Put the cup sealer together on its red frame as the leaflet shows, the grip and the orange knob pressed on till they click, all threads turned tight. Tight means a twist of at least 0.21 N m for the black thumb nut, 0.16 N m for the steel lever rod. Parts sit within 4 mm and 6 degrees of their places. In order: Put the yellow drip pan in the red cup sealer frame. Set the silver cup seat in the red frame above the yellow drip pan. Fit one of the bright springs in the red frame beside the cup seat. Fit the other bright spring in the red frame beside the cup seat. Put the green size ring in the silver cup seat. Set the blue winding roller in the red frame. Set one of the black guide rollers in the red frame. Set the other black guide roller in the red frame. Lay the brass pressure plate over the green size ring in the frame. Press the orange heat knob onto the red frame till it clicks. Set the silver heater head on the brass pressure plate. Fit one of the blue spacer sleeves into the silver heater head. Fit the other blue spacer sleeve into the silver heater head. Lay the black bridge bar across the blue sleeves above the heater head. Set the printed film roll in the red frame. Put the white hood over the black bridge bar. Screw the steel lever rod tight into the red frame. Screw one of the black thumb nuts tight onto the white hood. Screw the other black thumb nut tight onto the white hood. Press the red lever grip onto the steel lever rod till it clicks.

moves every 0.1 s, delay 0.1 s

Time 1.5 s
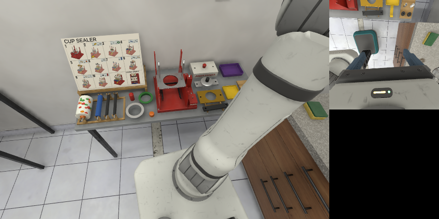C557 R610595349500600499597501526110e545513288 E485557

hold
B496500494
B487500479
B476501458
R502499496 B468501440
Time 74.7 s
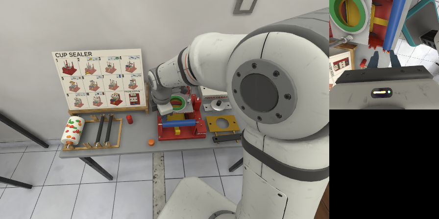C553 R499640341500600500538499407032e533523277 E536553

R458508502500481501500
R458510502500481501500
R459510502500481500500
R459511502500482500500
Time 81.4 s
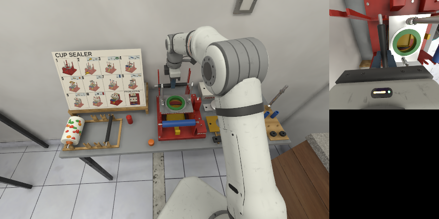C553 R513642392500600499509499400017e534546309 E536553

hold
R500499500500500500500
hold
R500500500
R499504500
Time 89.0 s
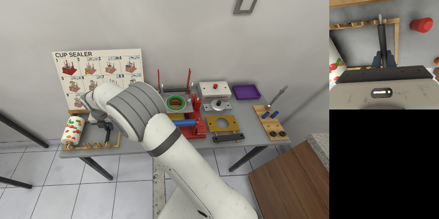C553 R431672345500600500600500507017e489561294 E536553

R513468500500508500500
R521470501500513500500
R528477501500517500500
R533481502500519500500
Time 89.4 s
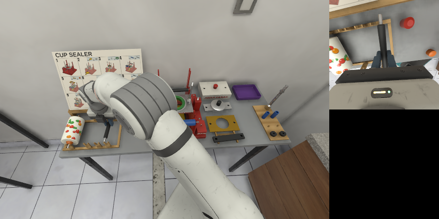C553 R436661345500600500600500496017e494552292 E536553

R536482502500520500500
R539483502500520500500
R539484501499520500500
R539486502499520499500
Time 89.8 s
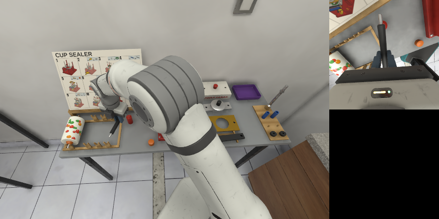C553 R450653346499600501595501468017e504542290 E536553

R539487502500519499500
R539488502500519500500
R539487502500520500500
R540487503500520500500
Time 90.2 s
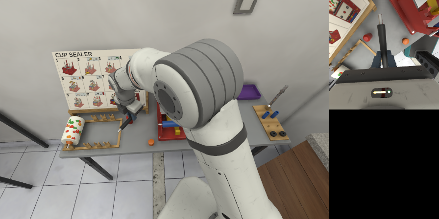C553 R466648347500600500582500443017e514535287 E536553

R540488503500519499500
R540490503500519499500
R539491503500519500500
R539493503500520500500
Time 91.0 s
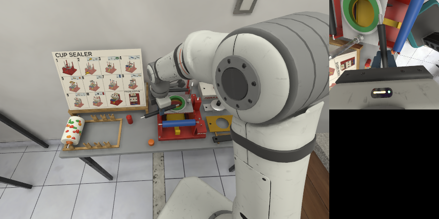C553 R500641350500600500538500408017e532526283 E536553

R538504505500519500500
R531505504500515500500
R522505502499511499500
R512503501499506499500
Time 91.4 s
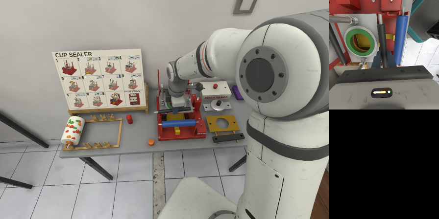C553 R515642352499600500513500401017e538525283 E536553

hold
hold
hold
R499503500
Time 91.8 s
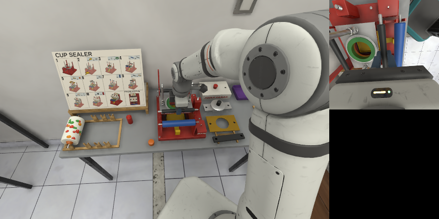C553 R518643352500600500507500400017e539525284 E536553

R499508500500501500500
R500511500
R500512500
R500511500
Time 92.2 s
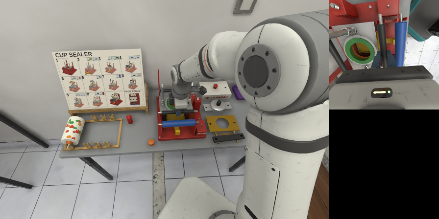C553 R518646352500600499507499400017e538526285 E536553

R500510499
R500509500
R500508500
R500505500
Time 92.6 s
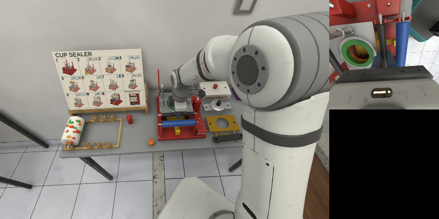C553 R518650352500600499507499400017e538527288 E536553

hold
hold
R500500500
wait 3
R500500500500500500510
R500500500500500500508
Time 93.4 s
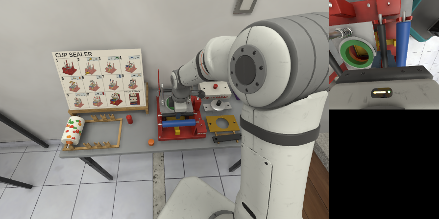C553 R518651352500600499507499400017e537528289 E536553

hold
hold
hold
hold
R500492500
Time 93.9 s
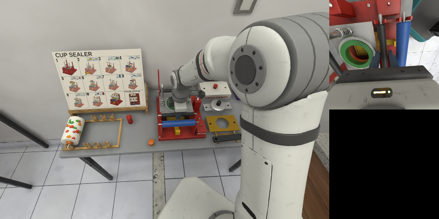C553 R518652352500600499507499400025e537528289 E536553

R501484500
R505476499
R511474497500500500540
R523480495501500500540
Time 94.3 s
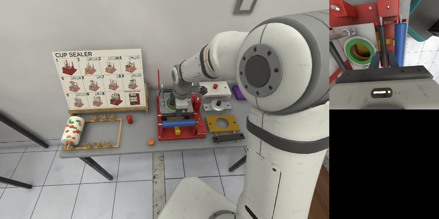C553 R519644352500600500507500400025e539526285 E536553

R535490493501499500540
R547497494500499500540
R553502497499500500540
R554512502500500500540
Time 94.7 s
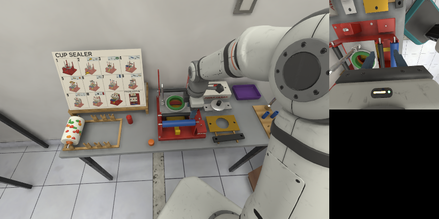C553 R532640350500600500507500400054e545522280 E536553

R551522507500500499540
R548529510500500499538
R547532511
R547534511
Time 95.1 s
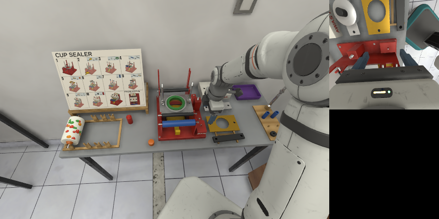C553 R553648352500600500507500400090e553524285 E536553

R547534510
R546533510
R543531510500500499500
R534524507
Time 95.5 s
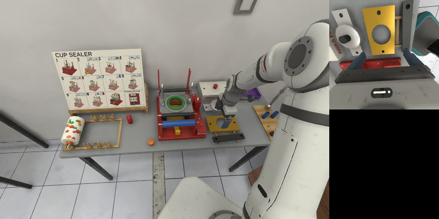C553 R575664357499600500507500400110e563532297 E536553

R522516504
R510507502
R503502501
hold
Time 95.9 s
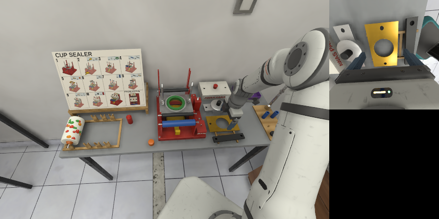C553 R583670359500600500507500400110e569538302 E536553

hold
R498508500
R497517500
R498526500
R499527500
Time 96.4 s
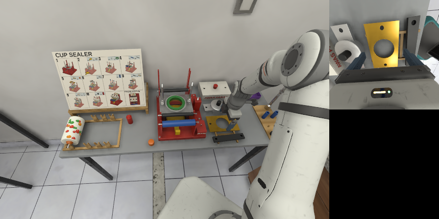C553 R582673359500600500507500400110e569540304 E536553

R500522500
R500513500
R500505500
hold
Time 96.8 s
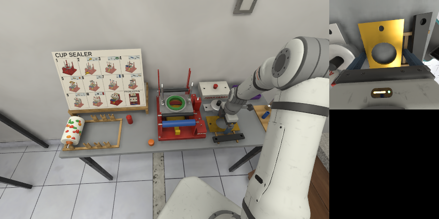C553 R582682359500600500507500400110e571545309 E536553

hold
R500499500500500500477
hold
hold
R500500500
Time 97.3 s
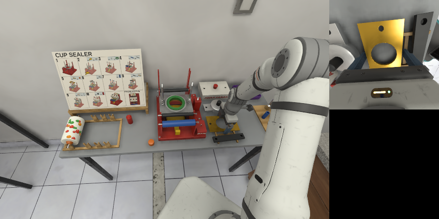C553 R582682359500600500507500400106e571545309 E536553

hold
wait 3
R500492500
R499482500
R495464500
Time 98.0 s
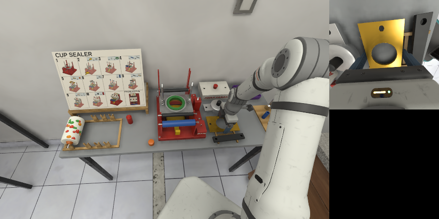C553 R582682359500600500507500400100e570545309 E536553

R489450498
R482444497
R476446496500499500500
R472449496
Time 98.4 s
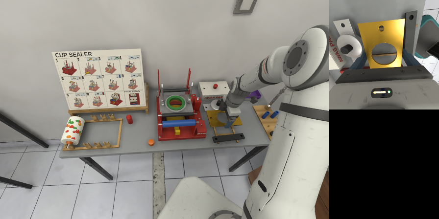C553 R578664358500600500507500400100e566535299 E536553

R469450496
R468451496501500501500
R467451497502499501500
R467451497502499502500
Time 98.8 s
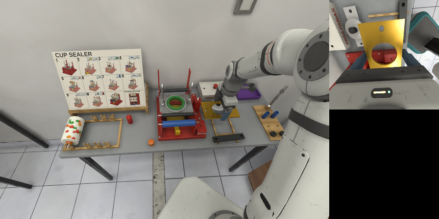C553 R566644357500600500508500400100e558525286 E536553

R466451497503499502500
R466452498504499502500
R465453501505499502500
R464460507505500501500
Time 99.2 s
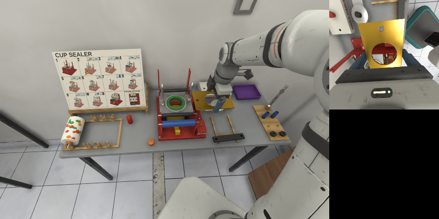C553 R554627356498600504509504401100e553519273 E536553

R463469513
R459481521500502500500
R456489527498502499500
R454497528496501498500
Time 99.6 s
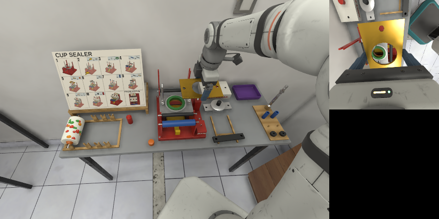C553 R539613359497600509509509401100e549518270 E536553

R456501525495500499500
R466504518495500500500
R478505511497500500500
R490503505
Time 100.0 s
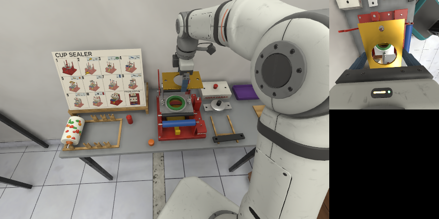C553 R520612370500600502507502400100e541525284 E536553

R497499501500500500500
hold
hold
hold
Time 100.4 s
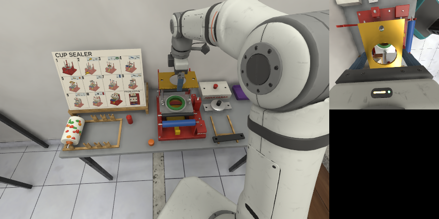C553 R516614372500600500507500400100e540526286 E536553

hold
R501500500
R500503501
R500506501
R500510500
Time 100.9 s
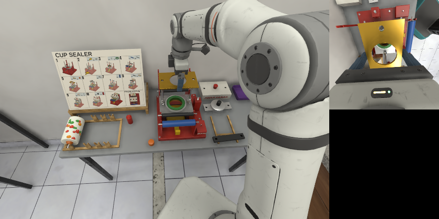C553 R516615372500600500507500400100e540526287 E536553

R500516499
R500523499
R500529500
R500533500
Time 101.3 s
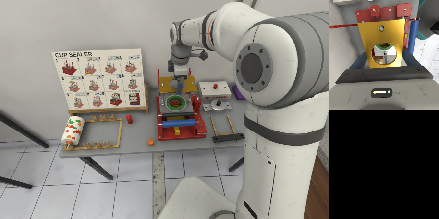C553 R516622372500600500507500400100e539528289 E536553

R500535500
R500534500
R500528500
R500520500
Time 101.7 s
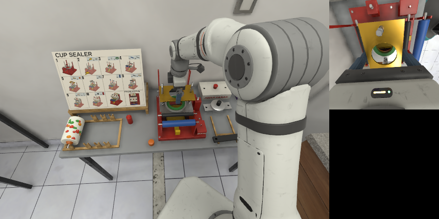C553 R516637372500600500507500400100e538532294 E536553

R500513500
R500508500
R500504500
hold
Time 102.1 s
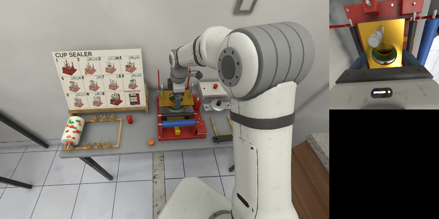C553 R516644372500600500507500400100e537534297 E536553

hold
R500498500
hold
hold
hold
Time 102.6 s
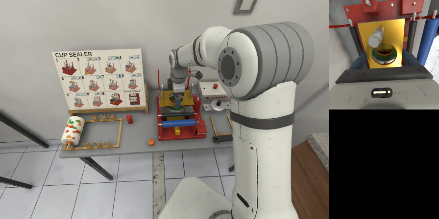C553 R516644372500600500507500400100e537534297 E536553

R500500500500500500510
hold
hold
hold
hold
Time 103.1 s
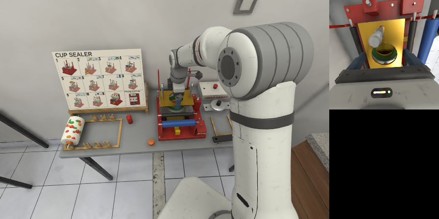C553 R516644373500600500507500400110e537534297 E536553

hold
R500493499
R500485498
R498478495500501500500
R496477489501502501460
